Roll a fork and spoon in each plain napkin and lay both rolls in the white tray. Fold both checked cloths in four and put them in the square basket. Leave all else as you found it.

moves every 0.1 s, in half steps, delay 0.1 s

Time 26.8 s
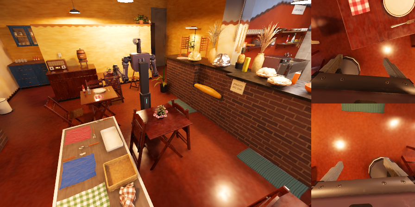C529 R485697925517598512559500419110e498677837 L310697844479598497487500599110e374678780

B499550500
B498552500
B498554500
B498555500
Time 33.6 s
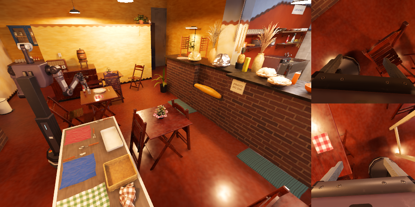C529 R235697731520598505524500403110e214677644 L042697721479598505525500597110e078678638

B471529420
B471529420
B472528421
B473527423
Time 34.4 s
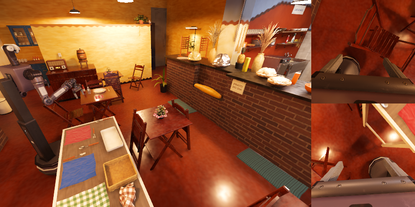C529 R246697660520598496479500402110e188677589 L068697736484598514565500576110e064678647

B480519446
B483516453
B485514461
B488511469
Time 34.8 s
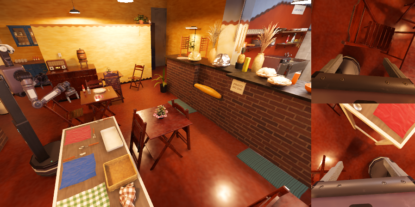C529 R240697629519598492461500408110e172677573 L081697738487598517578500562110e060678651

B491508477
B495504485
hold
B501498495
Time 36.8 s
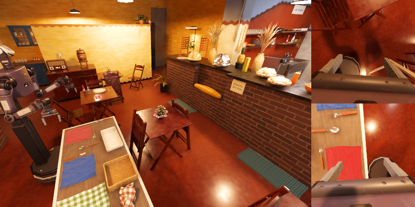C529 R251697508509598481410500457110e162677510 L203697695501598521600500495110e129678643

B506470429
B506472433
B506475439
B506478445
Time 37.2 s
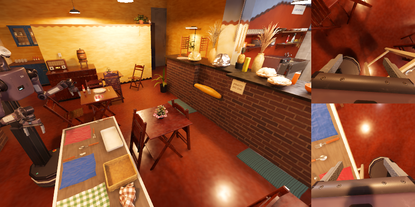C529 R239697470504598480402500478110e152677493 L233697663506598520596500473110e149678629

B505480452
B504483461
B503487469
B503491477
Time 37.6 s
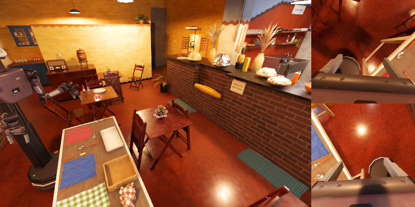C529 R226697447501598479400500493110e144677482 L250697639509598519591500459110e162678617

B502494486
hold
hold
hold
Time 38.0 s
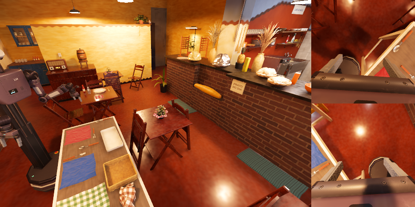C529 R221697440500598479400500498110e141677479 L254697630510598519589500455110e165678613

hold
hold
hold
L517500494502506500495
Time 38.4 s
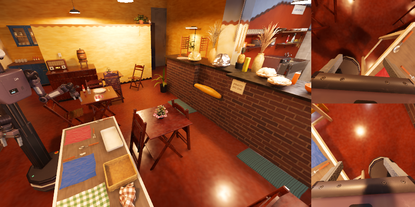C529 R221697441500598479400500497110e142677479 L254697631510598519589500455110e165678613

L541502491502512498485
L563506488502516498500
L578508482502520498476
L583508479503524497500
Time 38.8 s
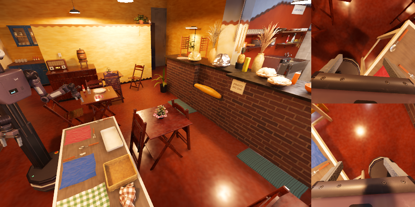C529 R221697440500598479400500497110e142677479 L260698629511598519586500449110e172678614

L583508479503524495485
L582508480501524496500
L582506480502524498490
L582506480503524497500
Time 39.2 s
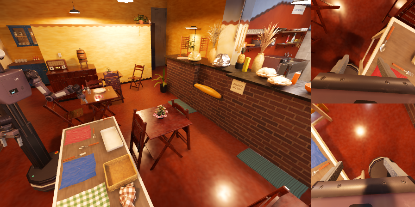C529 R222697440500598479400500497110e141677479 L281700624517597518575499433077e186675615

L583508479503524495491
L583508479503524495500
L583506479503524495491
L582506480501522496500
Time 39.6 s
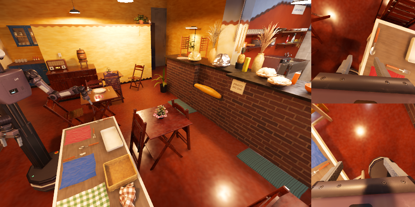C529 R222697440500598479400500497110e141677479 L300703619522596517561500421058e200670615

L580506480501522496495
L562504484501518496500
L541502489502512498500
L517500494502506498500
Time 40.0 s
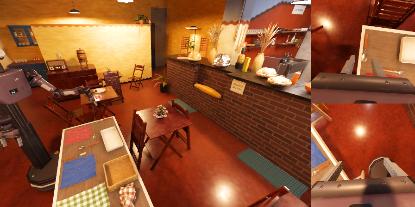C529 R222697440500598479400500497110e141677479 L317704615526595515548500412044e213661614

L502498500
hold
hold
hold
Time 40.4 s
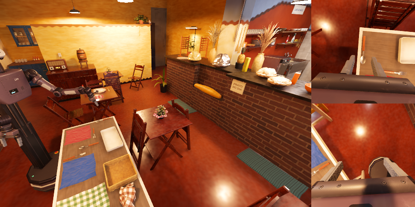C529 R221697440500598479400500497110e141677479 L320704615528595515546500411044e215660614

hold
R498502500 L498502498
R498510500e505512497 L498510498e506506501
R498524500e505526497 L496522501e506520501
R498536500e505536497 L498534500e506532501
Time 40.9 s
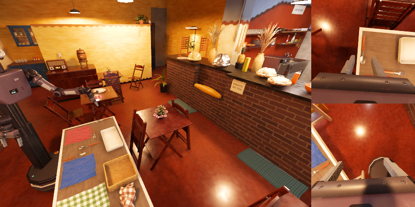C529 R221698441500598479400500497110e141678479 L320706614528595515546500411044e215661614

R498544500e502540500 L498544500e506536499
R498548500e502540500 L498548500e504536499
R498542498e503540497 L496542499e504534499
R496538499e503540497 L496536499e506534499
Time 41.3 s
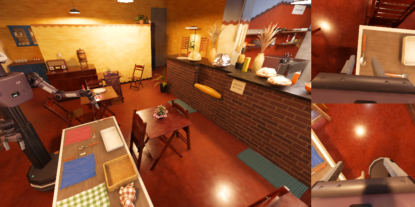C529 R222708441500598479400500497110e141687479 L320716615528595515546500411044e215669614

R496538501e503540497 L498536500e506536499
R498538500e506540499 L498538500e506536499
R498538500e506540499 L498538500e506536499
R498538500e505540497 L498538500e506536499
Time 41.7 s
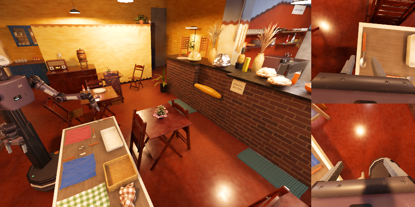C529 R221717440500598479400500497110e141696479 L320724615528595515546500411044e215678614

R498538500e505540497 L498536500e506536499
R498540500e505540497 L496538499e504536499
R498540500e503540497 L496538499e504536499
R498536500e505540497 L498536500e506536499
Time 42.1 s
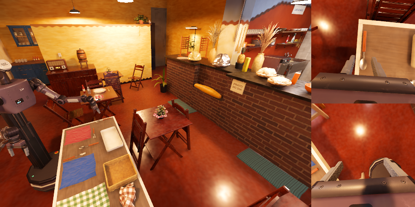C529 R221726441500598479400500497110e141704479 L320733614528595515546500411044e215687614

R498536500e506540499 L498536500e506536499
R498534500e506540499 L498534500e506534499
R498524500e509538496 L498524500e506534499
R498510500e509524496 L498508500e506518499
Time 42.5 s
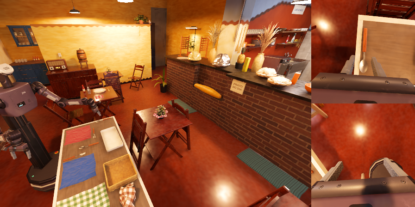C529 R221735441500598479400500497110e141713479 L320742615528595515546500411044e215696614

hold
hold
hold
hold
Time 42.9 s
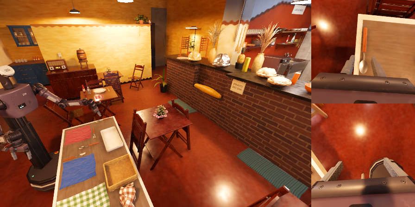C529 R221736441500598479400500497110e142716479 L320743614528595515546500411044e215698614

L502516502500500500497
L509532502500500498500
L513548505502498498500
L518556506501498496500
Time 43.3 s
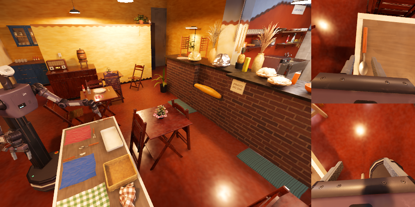C529 R221736441500598479400500497110e141716479 L321747615528595515546500411044e216698614

L517554504501498496500
L513548503502498498495
L509538502
L505530503
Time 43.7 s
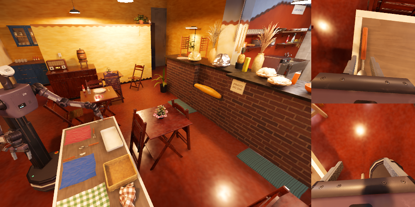C529 R222736441500598479400500497110e141716479 L325758616529594516547500412036e219694613

L503520503
L500512502
hold
hold
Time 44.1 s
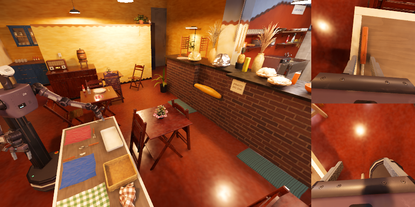C529 R221736441500598479400500497110e141716479 L327764617530594516548500412036e222691612

hold
L498500500500500500493
hold
hold
hold
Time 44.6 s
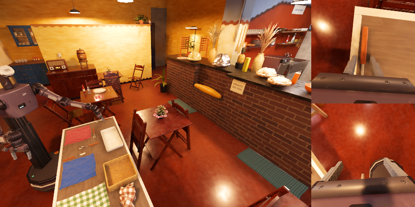C529 R221736441500598479400500497110e141716479 L327764617530594516548500412036e222691612

L496500501500500500493
hold
L496500501500500500493
hold
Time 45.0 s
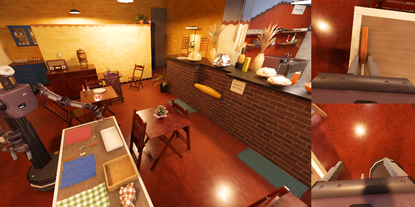C529 R221736441500598479400500497110e141716479 L327764616530594516547500412018e222691612

L496500501500500500494
hold
hold
hold
L496500501500500500494
L496500501500500500504
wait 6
Le509488504
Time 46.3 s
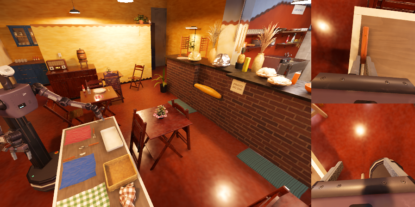C529 R221736441500598479400500497110e141716479 L327764616530594516547500412015e222691612

Le513482511
R498500500 Le516476515
L498500500e519472512
Le521470510
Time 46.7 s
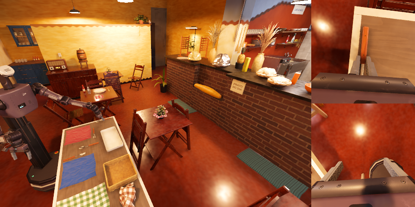C529 R221736441500598479400500497110e141716479 L327764616530594516547500412015e224689615

Le522468507
L496502501e523466501
Le521466495
Le523466491
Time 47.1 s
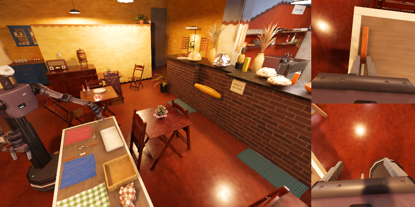C529 R221736441500598479400500497110e142716479 L327764616530594516547500412015e228683617

Le523464485
Le522466479
Le521468473
Le519470465
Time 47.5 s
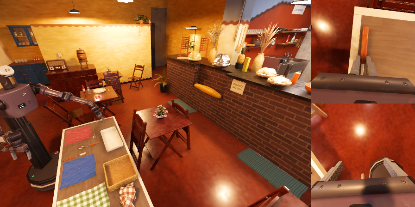C529 R221736440500598479400500497110e141716479 L327764616530594516548500412015e232676615

L498490498500502498500e513476477
L493474495500504498500e504486518
L486458493500508500500
L475450487498512502500
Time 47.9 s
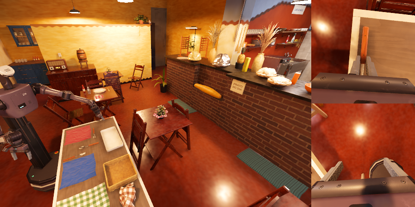C529 R222736440500598479400500497110e141716479 L327761616531594516546500411015e234671614

L472452484498520502500
L474468477498528502500
L475484473501532504500
L475492471501534504500
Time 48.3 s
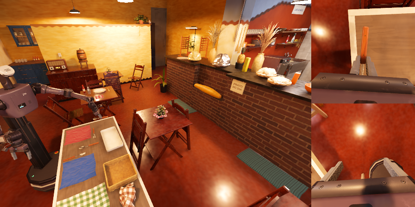C529 R221736441500598479400500497110e141716479 L321753612531595510530500405015e231670629

L473494471499536504500
L473494473499534504500
L473494473499534504500
L473494473499534504500
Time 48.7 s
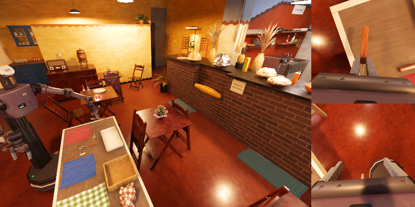C529 R221736441500598479400500497110e141716479 L316752606529596502504501400015e229670634

L473494473499534504500
L473494473499534504500
L474494475501534504500
L472494474501534504500
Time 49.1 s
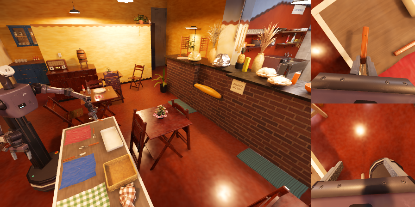C529 R221736441500598479400500497110e141716479 L311751600526597494477500403015e227670636

L471496472501534504500
L473496473500534502500
L473498473500534502500
L473500473500534502500
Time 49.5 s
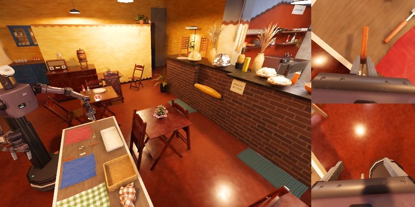C529 R221736441500598479400500497110e141716479 L305751594521597489453500412015e227669638

L473500473502534502500e507492494
L473498473502534502500
L475498471502534502500
L473500471500534502500
